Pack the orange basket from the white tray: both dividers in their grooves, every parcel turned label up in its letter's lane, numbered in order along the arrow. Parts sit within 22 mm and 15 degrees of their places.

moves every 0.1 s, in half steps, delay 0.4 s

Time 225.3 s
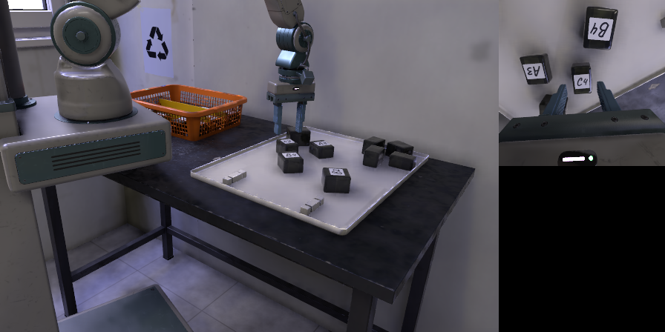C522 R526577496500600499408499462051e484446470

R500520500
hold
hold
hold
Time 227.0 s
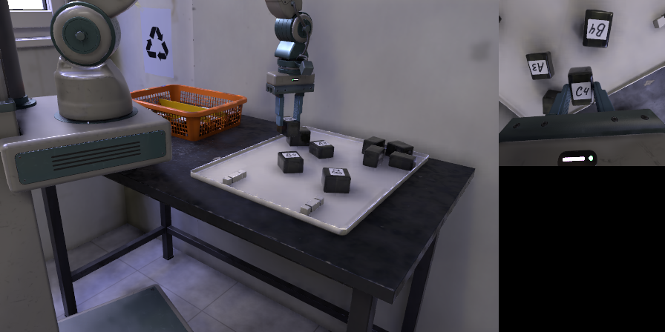C522 R525568497501600500408501461038e478441468

R379510574502412501500
R379510574501412503500
R379510574499412502500
R379510574500414500500
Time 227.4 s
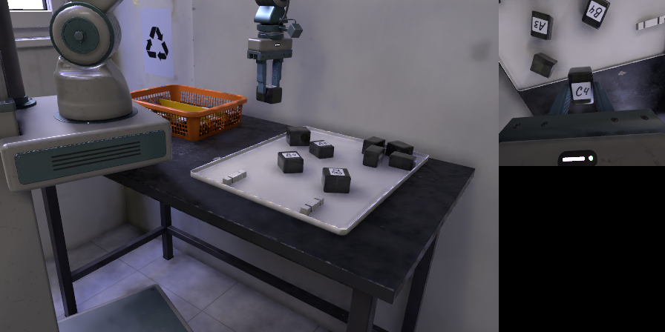C522 R510553506501600499430500429038e463431466

R379510574502414501500
R379510572502414501500
R379512572499412502500
R381520573499414502500
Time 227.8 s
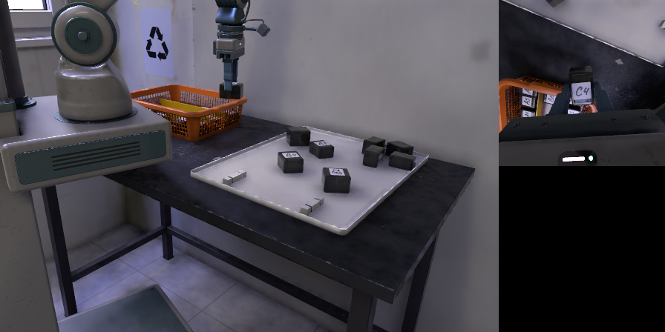C522 R485555521500600499485499401038e458430471

R386532572500418500500
R408552557502434501500
R443570535502460501500
R476566515501482503500
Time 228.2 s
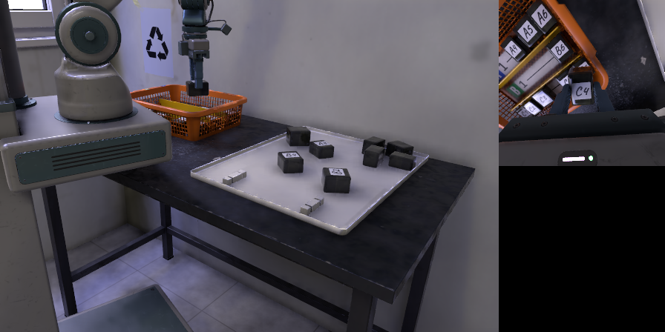C522 R460557536501600500545499411038e456431480

R492536504
hold
hold
hold
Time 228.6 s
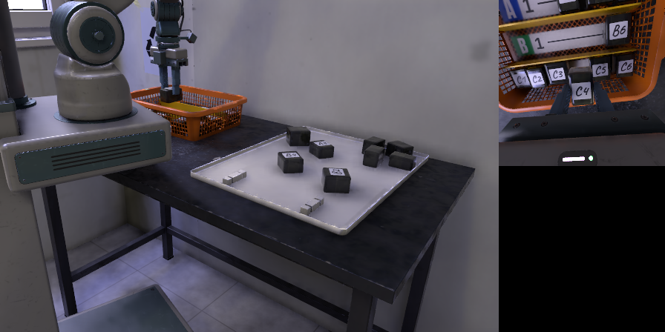C522 R441567548501600500581499441038e459439497

R502526501499500497500
R502548501
R502554501
R504538499
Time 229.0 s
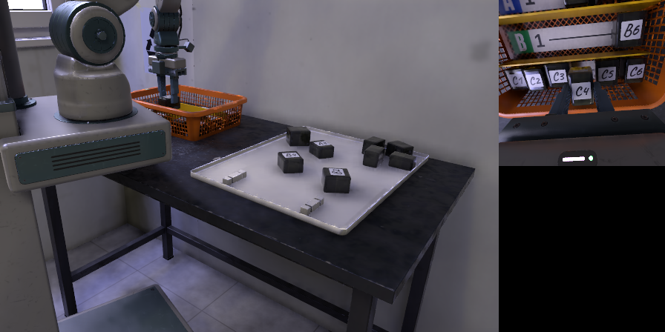C522 R440571548500600500582500443038e460442500

R515520488
R526506481
R529500478
R522498484
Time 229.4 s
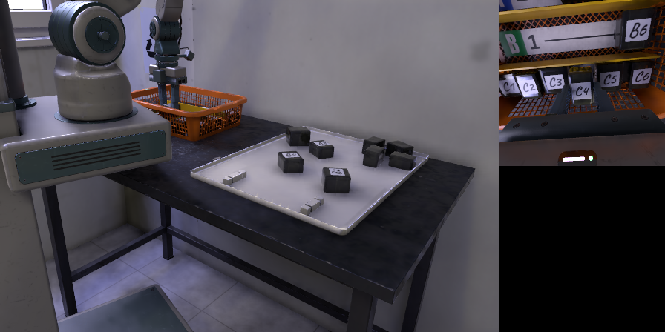C522 R441579549501600499582499443038e460446507

R499500502
R478502516
R476518515
R489534507
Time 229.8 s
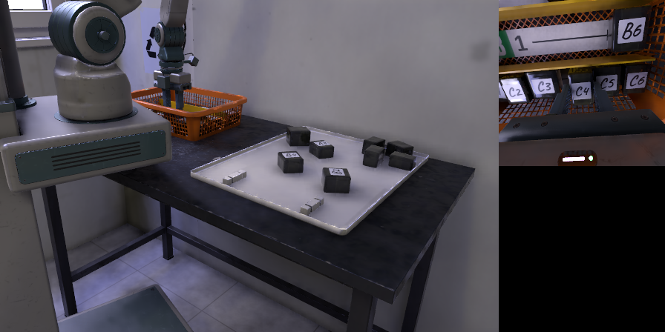C522 R445582545501600500582499443038e462446506

R500528500
hold
R500500500
hold
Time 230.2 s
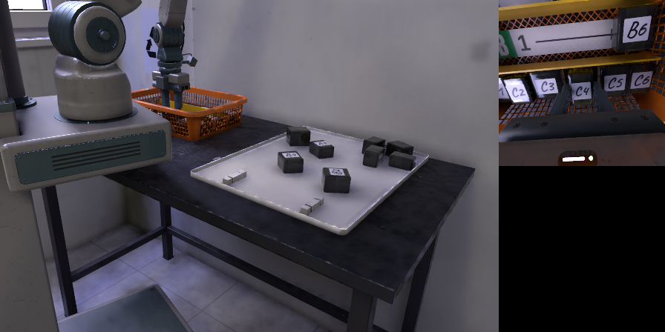C522 R443583547501600500582499443038e460448509

R500500500500500500510
R500500500500500500503
R500492500
R500456500
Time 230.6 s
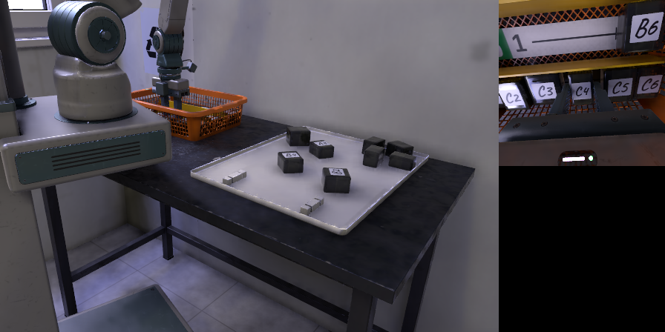C522 R443586547501600500582499443038e460450512

R503414499501506498500
R515384495503526497500
R529382491506550496500
R548416485507582492500
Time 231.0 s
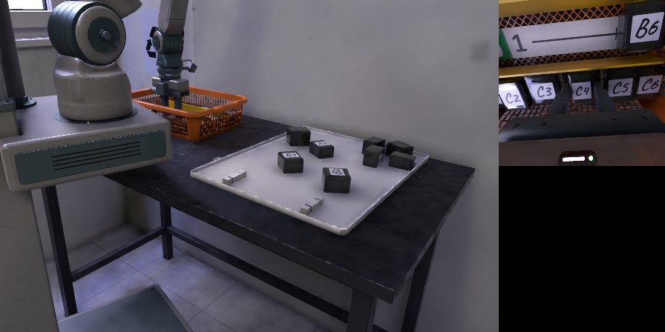C522 R443586547501600500582499443041e460450511

R562460481506606487500
R570492482505616485500
R570504482503618484500
R571508478500618483500
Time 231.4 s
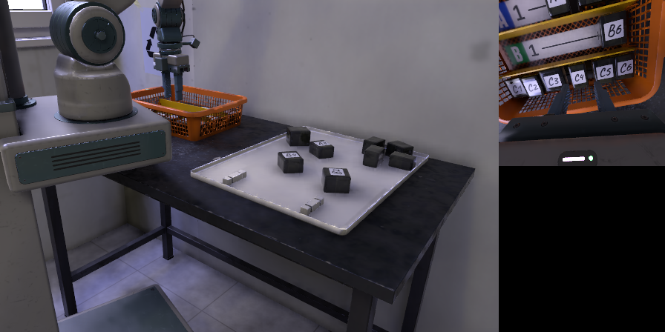C522 R445566546503600502571499430041e457437495

R571508478496620482500
R570508480491620482500
R570508480490620486500
R571510478487618489500
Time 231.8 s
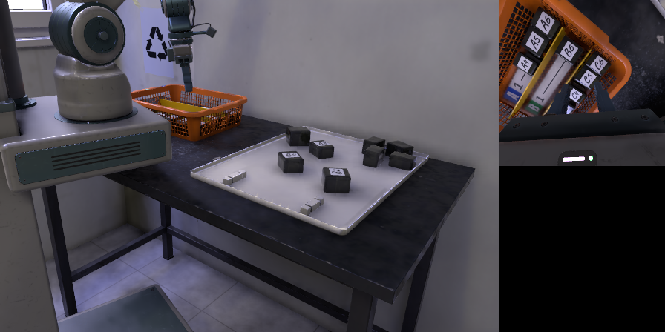C522 R458561542514599499501499400041e448432491

R571510478486618491500
R570510480483618494500
R569508479484618499500
R569510478484618503500
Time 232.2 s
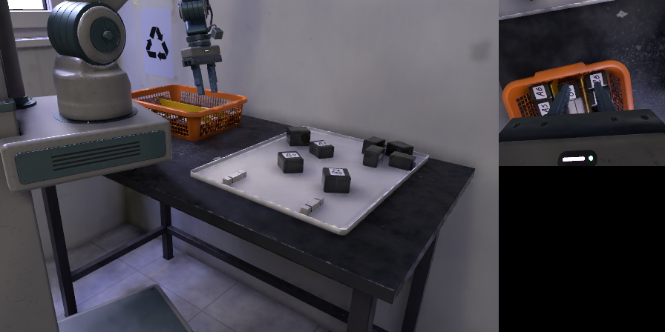C522 R473563538517597481426500433041e449436499

R569510478485618505500
R571510478486618510500
R570508480489618513500
R569508478493618514500
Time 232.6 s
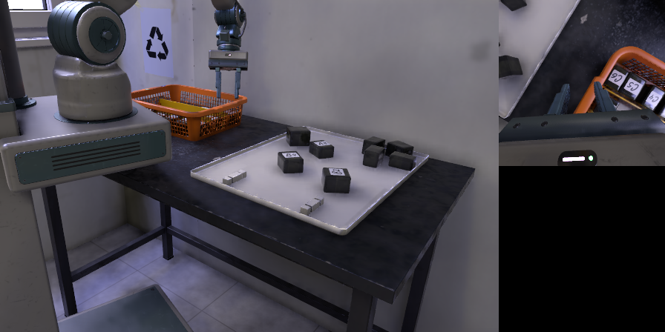C522 R487564534496593463401500511041e459445506

R569510478495618515500
R569510479499618516500
R569508479503618516500
R569508479505618515500
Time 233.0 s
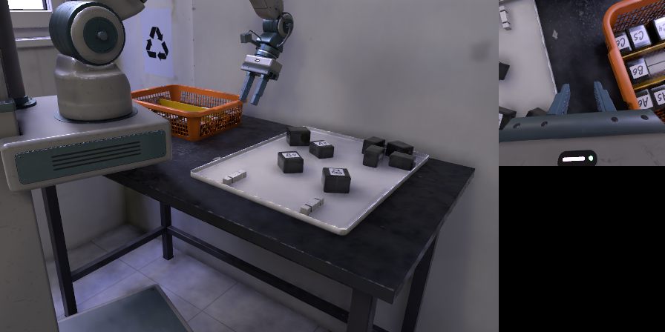C522 R501566530461588472442500582041e475455505

R569508479510618514500
R570510482512618513500
R569512479514616509500e510484436
R559522482513602506500
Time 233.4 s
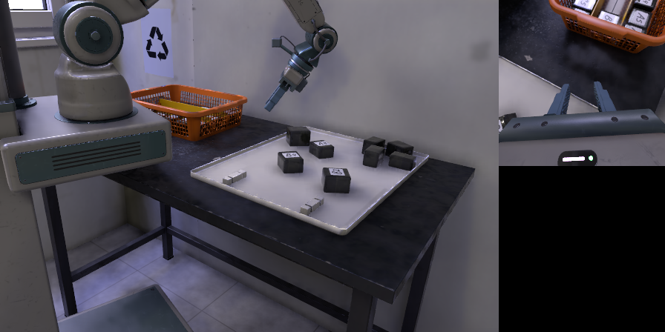C522 R515568526444582513522500598041e488461494

R547530487511582504500
R528524493508548501500
hold
R500500500
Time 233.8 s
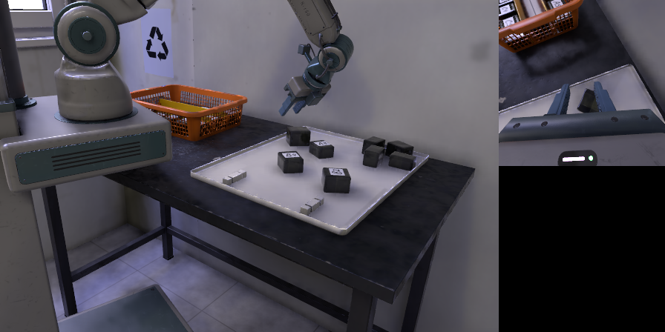C522 R530570522467575558587500549041e493459479

hold
hold
hold
R499500502500500500530
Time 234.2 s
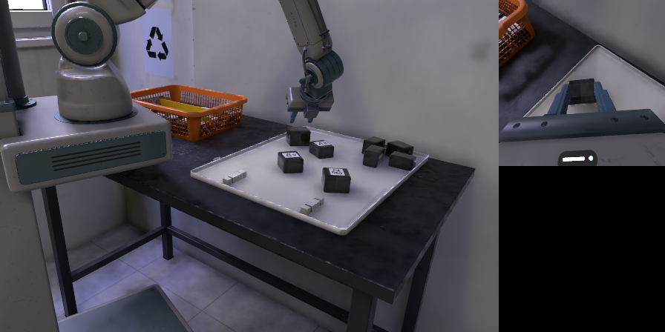C522 R536575520491570570599500512041e495459473

hold
R500500500
hold
R500516500
R501542503498498499500
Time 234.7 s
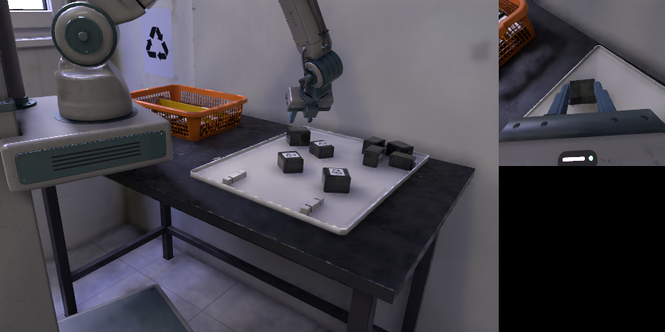C522 R536574520491570570599499513049e495459473

R501560503
R501556503500498500500
R501538498
R501518498
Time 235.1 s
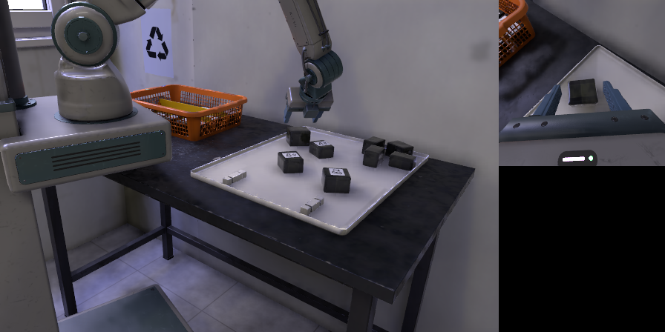C522 R536575520491570570599499513071e495460473

hold
hold
hold
R500500500500500500484
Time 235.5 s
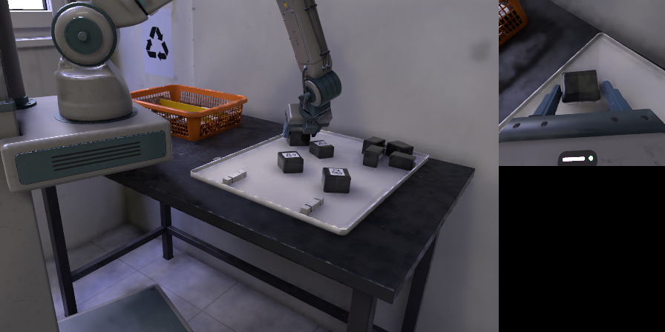C522 R536586521490571570599499514071e500468474

hold
hold
hold
R498486499488496498500
R498460499470490496496
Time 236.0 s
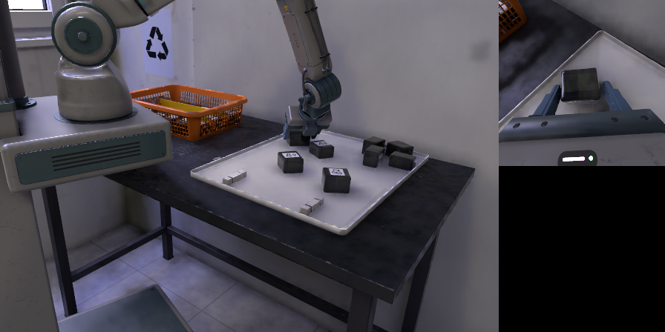C522 R536587520491571570599499514066e501468474

R497444503448482490500
R497444503429478484500
R497450503418474480500
R497460503414472474500e395478626
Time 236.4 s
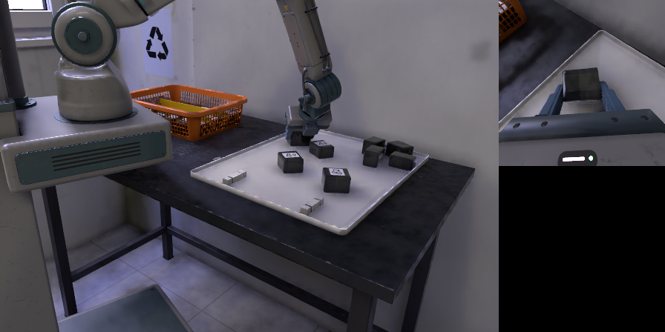C522 R536586520490573568599499515058e500467475

R497472503412470467500e405498613
R497484501412470461500e411518609
R499496502413470457500e403550627
R499528502420472455500
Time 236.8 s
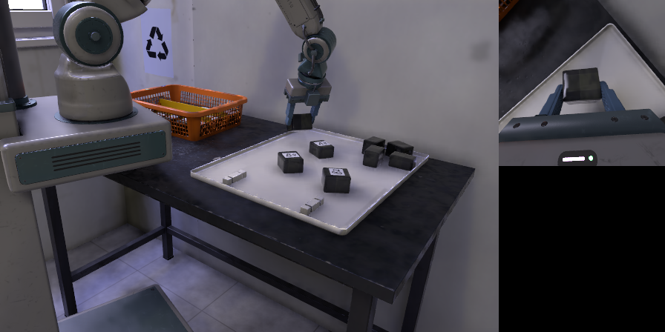C522 R536576520491595529596500529058e482455496

R499558502432474457500
R499566502452480468500
R500552500471488479500
R501528496
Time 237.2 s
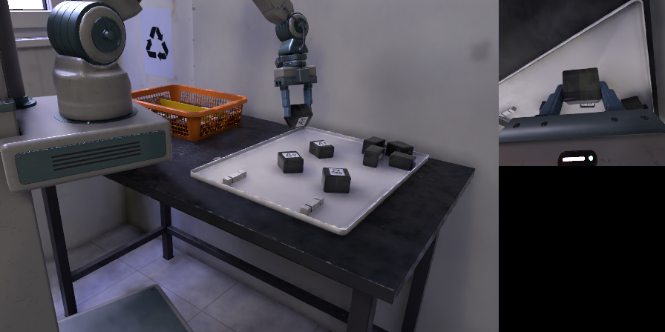C522 R535572520516594470588500548058e463458518

R499510497495498496500
hold
R498500499500500500500
R501500498503500503510
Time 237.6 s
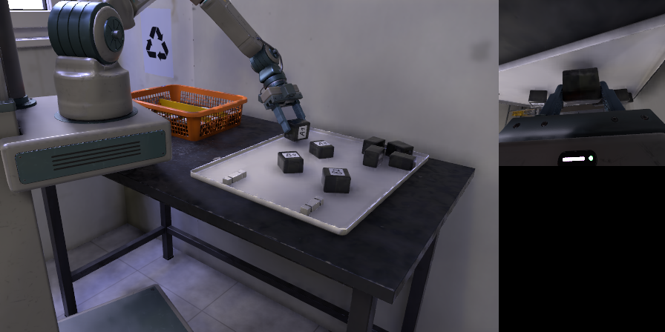C522 R535583521541572444580500560058e447481540

R501502498520500515500
R501504498540500531500
R501502498561502544500e612392386
R501502498570502554500e627404360
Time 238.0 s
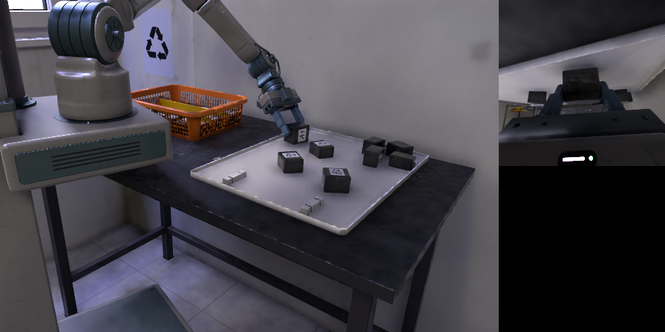C522 R535584521543570443580500561058e446484542

R501500498576500556500e630432346
R503500499578500557500e626470351
R502500501580500557500e619506359
R501500504578500557500
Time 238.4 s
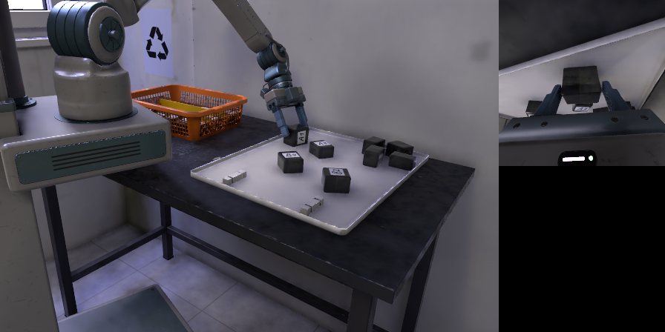C522 R535585521528588462580501560068e460470529

R501500503576500554500
R501500503573500553500
R502500501555500538500
R500500500528500518500
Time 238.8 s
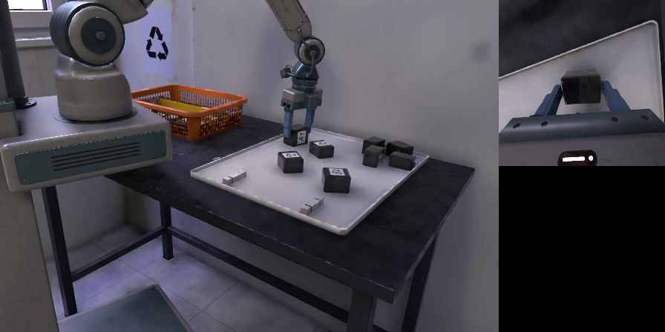C522 R535586520489599512580501560068e485462501

R497498501509500505500
hold
R500502500501500503487
R500500500500500500500
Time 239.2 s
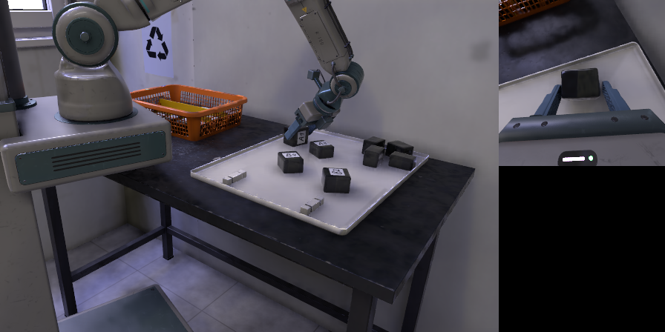C522 R535586520459574553579500561068e504475477

hold
hold
hold
R499494502484500490496
